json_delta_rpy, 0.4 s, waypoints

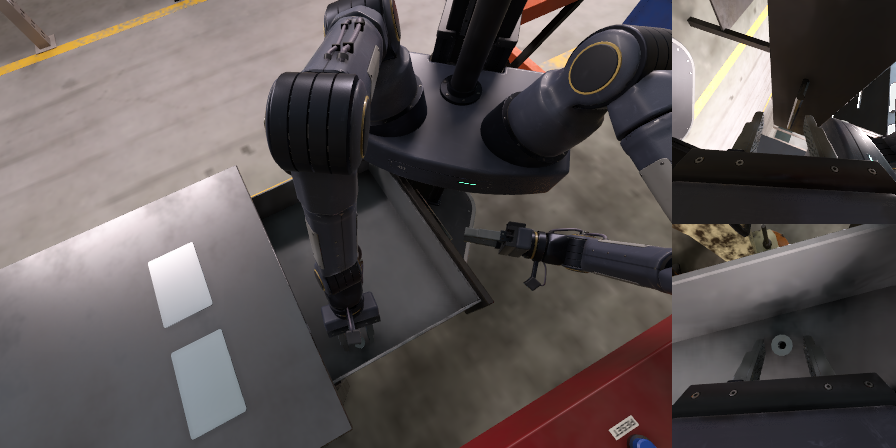R 530 -70 21, 41 29 -87, 58 -82 0, 48. L 217 119 40, 1 -98 -22, 21 -21 96, 50. Camera 571 -55 761, -37 -19 -91, -31 95 -7

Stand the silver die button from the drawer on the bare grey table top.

{"right": {"position": {"x": 0.0, "y": -0.2, "z": 0.3}, "rotation": {"roll": 0.0, "pitch": 0.1, "yaw": -0.3}, "grip": 0.07}, "left": {"position": {"x": 0.0, "y": 0.0, "z": -0.1}}}
